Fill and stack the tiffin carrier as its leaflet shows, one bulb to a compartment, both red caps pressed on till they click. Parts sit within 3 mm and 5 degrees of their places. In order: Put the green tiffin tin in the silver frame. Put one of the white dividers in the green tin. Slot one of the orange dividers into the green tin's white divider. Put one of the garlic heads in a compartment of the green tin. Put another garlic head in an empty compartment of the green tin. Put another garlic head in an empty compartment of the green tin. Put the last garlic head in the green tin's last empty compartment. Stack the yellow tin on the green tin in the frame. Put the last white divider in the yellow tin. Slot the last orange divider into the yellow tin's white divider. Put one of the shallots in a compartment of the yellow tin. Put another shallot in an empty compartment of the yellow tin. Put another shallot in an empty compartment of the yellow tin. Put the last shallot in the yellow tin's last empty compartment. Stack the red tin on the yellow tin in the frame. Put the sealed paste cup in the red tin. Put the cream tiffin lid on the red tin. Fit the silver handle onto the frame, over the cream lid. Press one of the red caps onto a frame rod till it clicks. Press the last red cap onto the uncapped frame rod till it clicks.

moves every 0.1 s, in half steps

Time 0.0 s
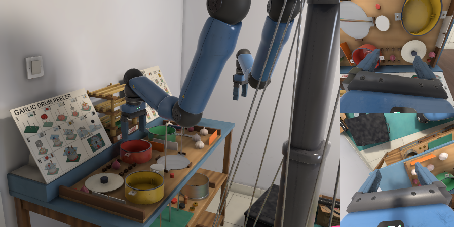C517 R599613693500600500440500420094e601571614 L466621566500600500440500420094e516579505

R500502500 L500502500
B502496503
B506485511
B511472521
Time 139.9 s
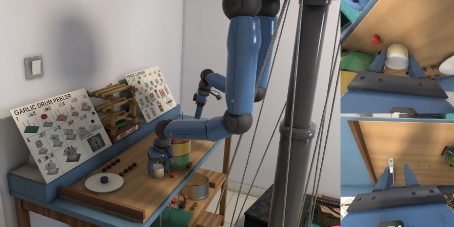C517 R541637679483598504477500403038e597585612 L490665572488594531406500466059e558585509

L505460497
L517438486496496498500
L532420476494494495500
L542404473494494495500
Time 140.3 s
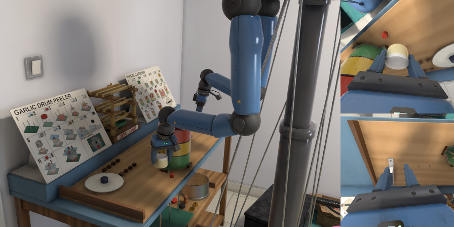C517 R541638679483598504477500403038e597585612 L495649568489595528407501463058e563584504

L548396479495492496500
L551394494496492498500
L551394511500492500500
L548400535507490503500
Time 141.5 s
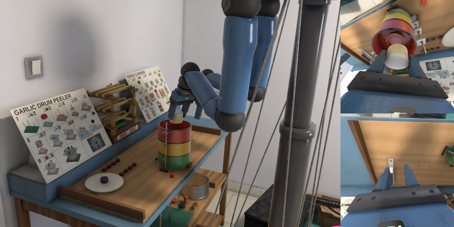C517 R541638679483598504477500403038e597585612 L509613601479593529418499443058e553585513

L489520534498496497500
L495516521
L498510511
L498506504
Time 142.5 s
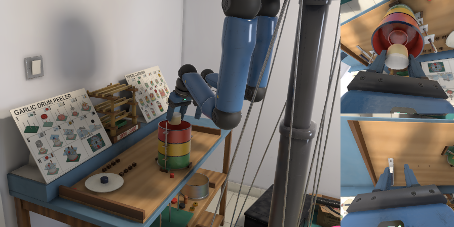C517 R541637679483598504477500403038e597585612 L508616605480594528419500442058e550585519

L503524501
L501538502
L500550500
L499552498
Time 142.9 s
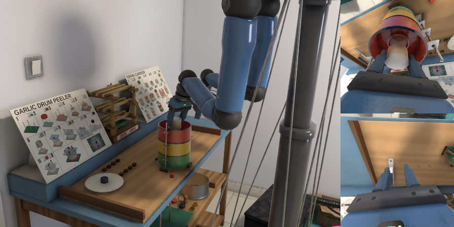C517 R541637679483598504477500403038e597585612 L508623606480594527419499442058e551585518

L501544497
L502532499
L500524500
L500520500
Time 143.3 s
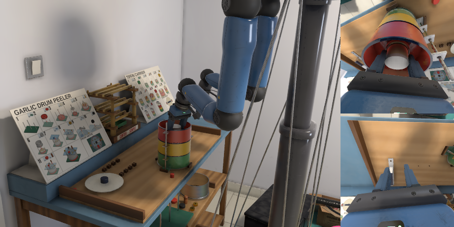C517 R541637679483598504477500403038e597585612 L508631605480594527419499442058e551585516

hold
hold
hold
L500504500499500498510
hold
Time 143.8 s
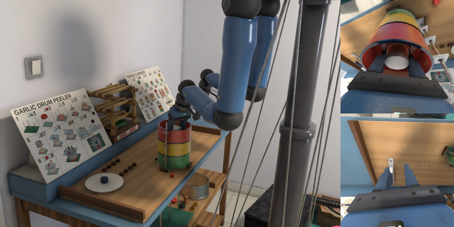C517 R541637679483598504477500403038e597585612 L508632605480594527419500442058e551585516

hold
hold
hold
hold
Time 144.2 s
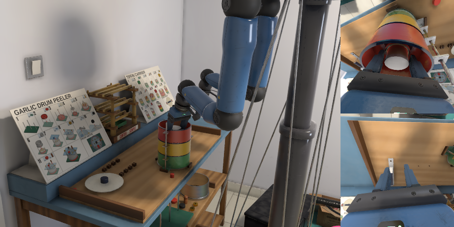C517 R541637679483598504477500403038e597585612 L508632605481594527419500442068e551585517

L500488500
L500468500
L500454500
L500450500
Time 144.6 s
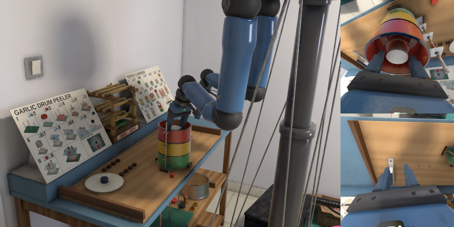C517 R541637679483598504477500403038e597585612 L508626605481594527419500442068e551585517

L500460500
L500476500
L500490500
L500498500
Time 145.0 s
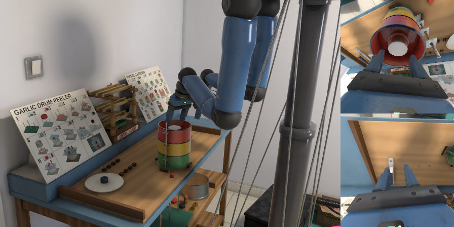C517 R541637679483598504477500403038e597585612 L508619605481594527419500442068e550585518

hold
hold
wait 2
L483492492500498500500
L463482482500496500482
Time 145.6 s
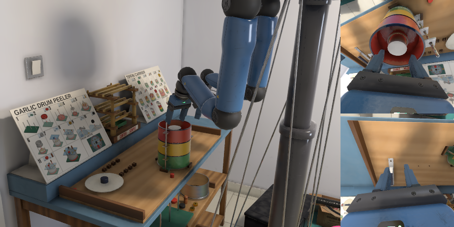C517 R541637679483598504477500403038e597585612 L508619605481594527419500442068e550585519

L440478469500494500500
L418482455499490498500
L404498442495486496500
L400518433494484495500
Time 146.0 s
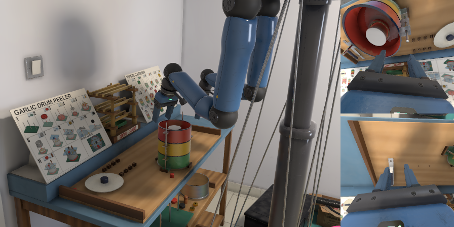C517 R541637679483598504477500403038e597585612 L490615595481595524423501436054e547584520

L400536428493484493500
L402548429491486494500
L405558429492486496500
L410564433492488496500
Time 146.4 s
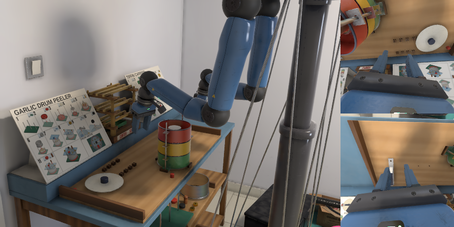C517 R541637679483598504477500403038e597585612 L468624580483597517431501428050e540583522

L416574434492490496500
L420580434495492496500
L424580436496494498500
L431576438
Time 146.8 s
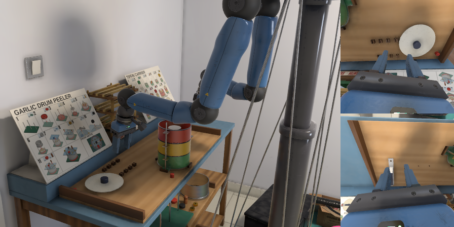C517 R541637679483598504477500403038e597585612 L452638567486598513435501424050e530581523

L441566446
L452556455498498501500
L465542466
L475532474
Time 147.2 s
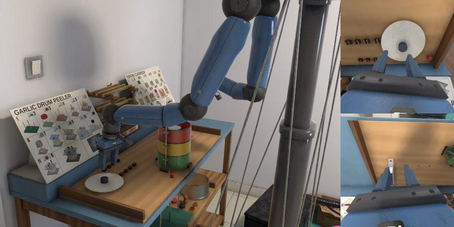C517 R541637679483598504477500403038e597585612 L439652555486598512436500423050e521578523

L483522485
L490514490
L495506496
hold
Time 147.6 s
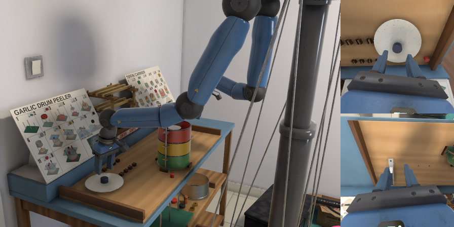C517 R541637679483598504477500403038e597585612 L436655552486598512436500423050e518577523

hold
hold
hold
L500520500499502498500
L503538501
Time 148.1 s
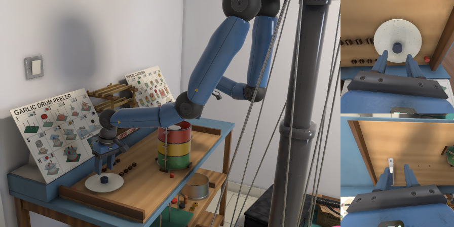C517 R541637679483598504477500403038e597585612 L437657552486598511436500423050e518577523

L503546501499500498500
L500544500
L498534501
L500524500
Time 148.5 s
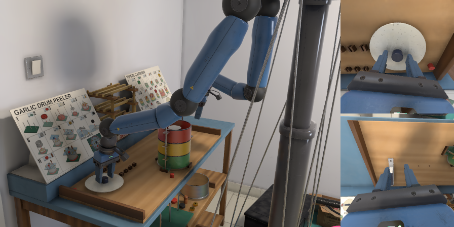C517 R541637679483598504477500403038e597585612 L437665552487599511436500423050e513575524

hold
hold
L500504500500500500460
L500504500500500500460
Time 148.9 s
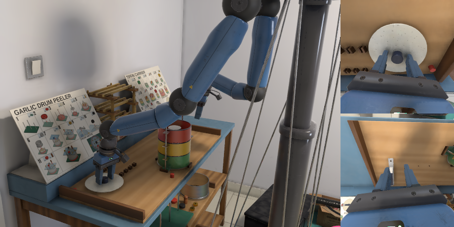C517 R541637679483598504477500403038e597585612 L437667552487599511436500423050e513575524

L498502501500500500460
hold
L500504500500500500460
L500504500500500500469
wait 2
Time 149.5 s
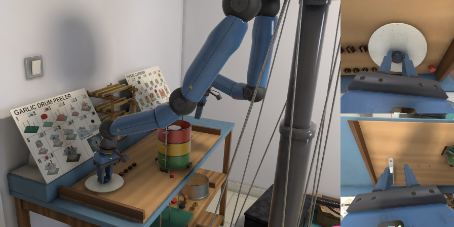C517 R541637679483598504477500403038e597585612 L437667552487599511436500423031e513575525

hold
hold
R488510508501504504500 L501484502
R474518518501508509497 L503462505
R457524529501512516500 L510440522502500503500
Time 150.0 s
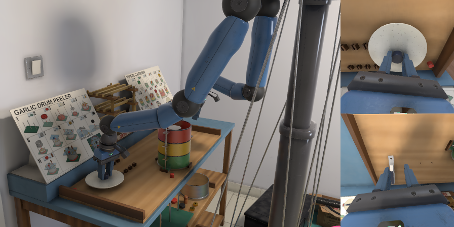C517 R537640682479598505473499404038e596585613 L437660553487599511436500423031e516576524

R445528540503516522500 L522424539
R441530548507516527500 L532412553503500505500
R442530550510514529500 L538406562505500504500
R449524542514510527500 L543406565505500504500
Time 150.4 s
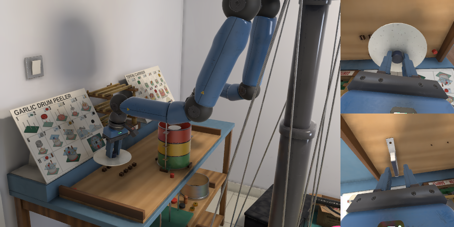C517 R524646692461591513463498407035e592584618 L445640565483598514436500423031e526580524

R459516533514508524500 L545408569505500504500
R470514523512508518500 L549412571505500504500
R478512518508506512500 L554418575502500503500
R485510513505502507500 L560428580502500503500
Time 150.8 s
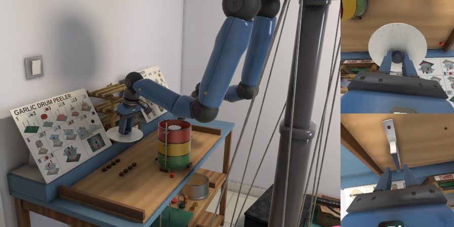C517 R518648696452585521459500409035e591584620 L455623579480597516436499423031e532581526

R490508510503500505500 L565438587
L573452588503500501500
L580464588
L590482581
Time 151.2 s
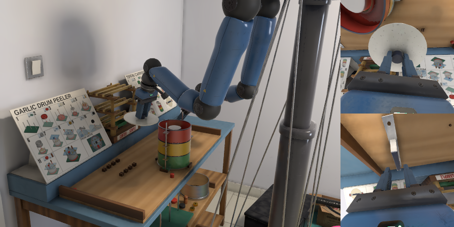C517 R516649698450584523459500409035e591584621 L473611600479596517437500423031e535581532

L598496571498500497500
L600508550497500495500
L597516528495500493500
L587522506497500492500
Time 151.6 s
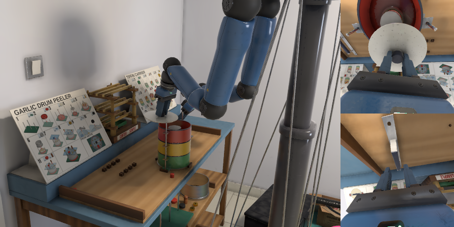C517 R516649698450584523459500409035e591584621 L495613609482597514437499423031e540581534

L575522489497500492500
L557518485497500495500
L541512486498500497500
L526508489498500497500
